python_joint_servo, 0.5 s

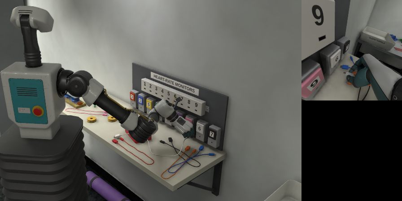R joints -9 53 87 8 -89 137, 313 -676 937, 28 -28 -92, -60 -80 6, 1, tips 16 35 124, 16 57 125, 7 45 63, -10 43 56, -22 42 51. Torso joints 445. Base. Camera -1241 -590 1829, 91 8 -41, 9 -100 1
arm.servo_j([-0.149, 0.922, 1.518, 0.135, -1.549, 2.388])
arm.gripper.move(0.001)
arm.move_thumb(0.016, 0.035, 0.124)
arm.move_index(0.016, 0.057, 0.125)
arm.move_middle(0.007, 0.045, 0.063)
arm.move_ring(-0.010, 0.043, 0.056)
arm.move_little(-0.022, 0.042, 0.051)
torso.move(0.445)
base.move(0.000, 0.000, 0.000)

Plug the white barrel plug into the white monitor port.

arm.servo_j([-0.075, 0.994, 1.596, 0.301, -1.712, 2.029])
arm.gripper.move(0.000)
arm.move_thumb(0.017, 0.048, 0.120)
arm.move_index(0.018, 0.044, 0.120)
arm.move_ring(-0.010, 0.044, 0.055)
